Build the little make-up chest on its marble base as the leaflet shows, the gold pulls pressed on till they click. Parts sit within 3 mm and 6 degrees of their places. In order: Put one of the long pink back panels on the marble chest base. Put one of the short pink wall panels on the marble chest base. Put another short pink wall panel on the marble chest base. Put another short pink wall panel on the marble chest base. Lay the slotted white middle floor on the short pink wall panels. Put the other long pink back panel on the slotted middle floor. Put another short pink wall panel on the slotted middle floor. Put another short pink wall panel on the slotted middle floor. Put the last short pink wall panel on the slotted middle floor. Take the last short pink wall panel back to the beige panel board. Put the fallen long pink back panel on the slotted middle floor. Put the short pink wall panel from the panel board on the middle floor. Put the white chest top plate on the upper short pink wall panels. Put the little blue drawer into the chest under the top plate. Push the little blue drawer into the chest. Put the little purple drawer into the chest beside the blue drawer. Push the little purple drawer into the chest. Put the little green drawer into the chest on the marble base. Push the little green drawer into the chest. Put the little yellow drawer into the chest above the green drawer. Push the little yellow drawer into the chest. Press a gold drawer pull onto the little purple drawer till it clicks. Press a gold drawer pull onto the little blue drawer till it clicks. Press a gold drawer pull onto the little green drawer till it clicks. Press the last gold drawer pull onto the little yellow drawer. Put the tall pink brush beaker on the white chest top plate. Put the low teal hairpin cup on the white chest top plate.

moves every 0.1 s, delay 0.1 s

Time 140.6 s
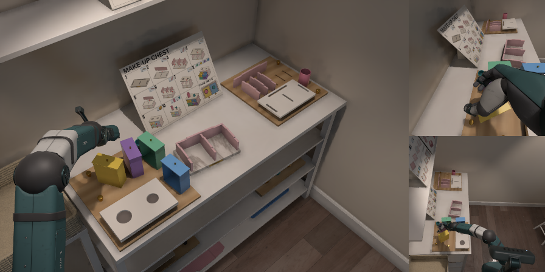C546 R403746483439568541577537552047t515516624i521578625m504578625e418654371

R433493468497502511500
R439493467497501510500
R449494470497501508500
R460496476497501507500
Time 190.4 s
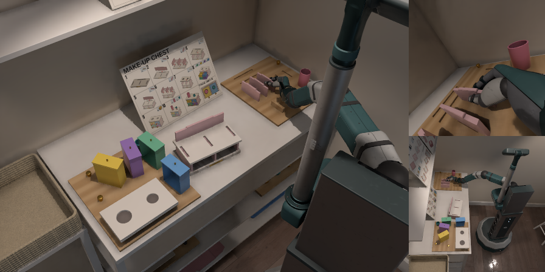C546 R572787611429540558565506576003t515538625i521556626m504557625e603709493

hold
hold
R500492500
R500484500
R500471500
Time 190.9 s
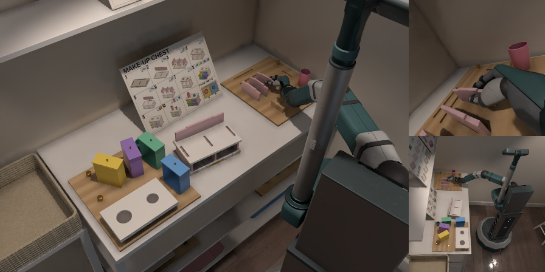C546 R572785611429540558565506576003t515538625i522556626m504557625e603708493

R498462498
R491457489500498500500
R483456480500497499500
R479461475501496499500
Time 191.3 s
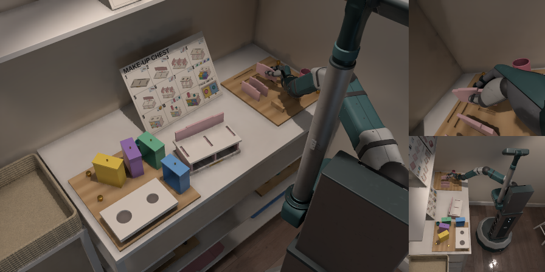C546 R569768608428540557564506577003t515538625i522556626m504557625e603693491

R478470475501496499500
R483481481500497499500
R488489488500498500500
R493494494
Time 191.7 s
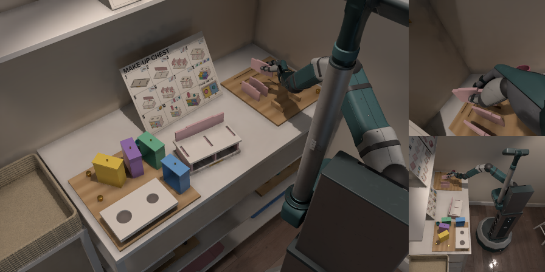C546 R562757599426540554560505580003t515538625i522556626m504557625e600677486

hold
hold
hold
hold
B496500498
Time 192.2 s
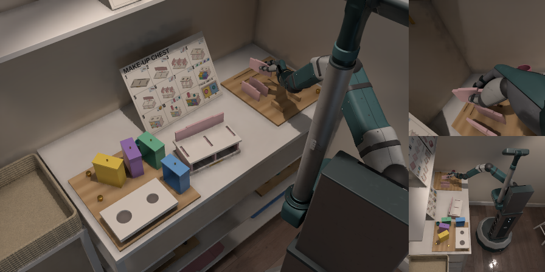C546 R561756598425540553560505580003t515538625i522556626m504557625e600675485

B488500494
B480500490
B472500487
B464501483
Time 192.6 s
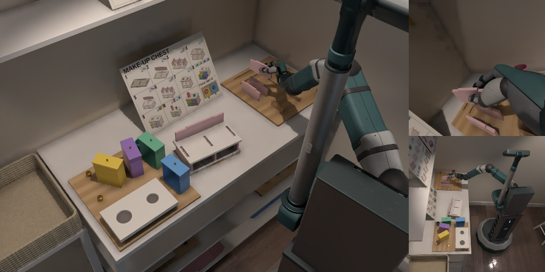C546 R561756594426540555561505579003t515538625i522556626m504557625e598675481

B457501479
B451501477
R500499499 B445501475
B440501472
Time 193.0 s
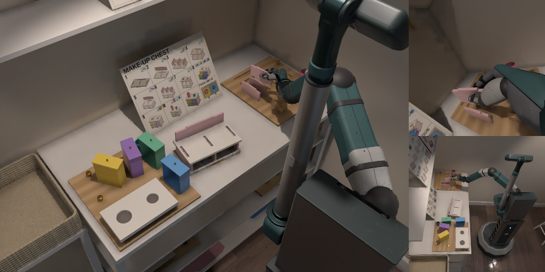C546 R560756582430540560567505575003t515538625i522556626m504557625e590675469

B437502470
B434502468
R501500500 B432502469
B430502468
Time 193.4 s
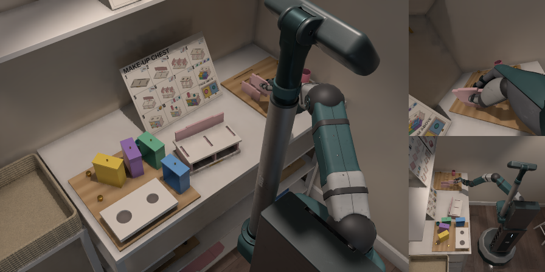C546 R558756566436540566573505568003t515538625i522556626m504557625e578675450

B431502468
B432502468
B434502469
B438502471
